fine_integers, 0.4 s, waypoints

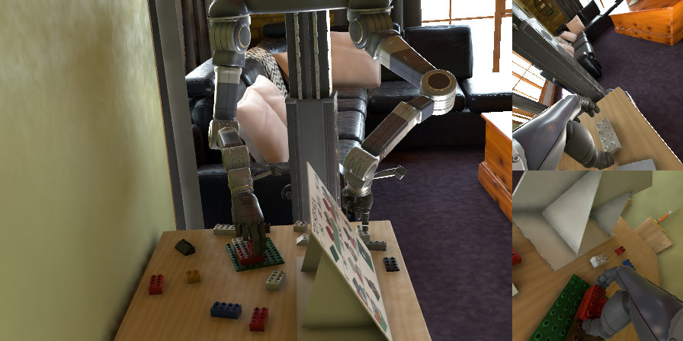R 511 -72 43, 1 -1 -100, 91 42 0, 57, tips 15 7 124, 24 80 125, 7 80 124, -10 43 56, -22 42 51. L 348 195 46, 0 -1 -100, 99 16 -1, 76, tips 15 -1 124, 24 -92 125, 7 -92 125, -10 -40 66, -22 -39 60. Base. Camera 2009 310 777, -92 -22 -32, -21 97 -8
51076,-7248,4333,16840,26400,-64,5747,1516,725,12404,2395,7967,12470,658,7978,12412,-1046,4321,5573,-2200,4177,5108,34811,19463,4634,20325,23945,-121,7617,1510,-92,12420,2384,-9197,12511,685,-9221,12520,-999,-4004,6585,-2173,-3875,5958,0,0,0

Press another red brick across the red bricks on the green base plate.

50815,-7334,2225,16837,26420,-64,4285,1756,4637,11629,2255,6446,12255,535,6537,12113,-1022,4269,5581,-2143,4128,5150,34943,19443,4624,20340,23964,-137,7613,1515,-73,12424,2381,-9168,12509,682,-9238,12521,-999,-4010,6540,-2148,-3877,5902,2,10,5
